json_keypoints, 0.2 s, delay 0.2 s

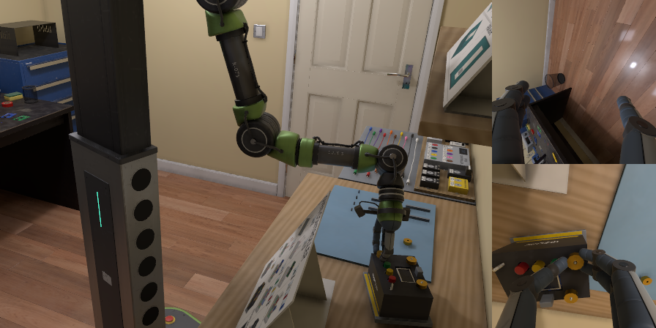R 219 -665 949, 0 0 -100, 80 59 0, 15, tips 0 -17 144, 12 16 146, -12 16 146. L 217 647 917, 54 41 -74, -62 -40 -67, 126, tips 0 75 145, 12 -74 147, -12 -74 147. Base. Camera -751 -1027 1620, 69 59 -41, 66 -75 3
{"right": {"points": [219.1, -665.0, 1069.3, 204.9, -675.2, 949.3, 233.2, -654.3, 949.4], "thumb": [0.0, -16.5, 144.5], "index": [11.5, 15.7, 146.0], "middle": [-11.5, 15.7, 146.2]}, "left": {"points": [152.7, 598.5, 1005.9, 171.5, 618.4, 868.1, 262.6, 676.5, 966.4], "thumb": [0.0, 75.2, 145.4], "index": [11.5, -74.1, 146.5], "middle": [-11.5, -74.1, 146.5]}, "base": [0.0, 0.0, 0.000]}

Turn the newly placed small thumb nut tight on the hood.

{"right": {"points": [219.5, -663.7, 1069.6, 208.9, -661.4, 949.6, 228.9, -665.8, 949.5], "thumb": [0.0, -8.0, 141.5], "index": [11.5, 10.4, 144.5], "middle": [-11.5, 9.2, 144.2]}, "left": {"points": [152.6, 598.4, 1006.0, 171.4, 618.3, 868.2, 262.5, 676.5, 966.4]}, "base": [0.0, 0.1, 0.000]}
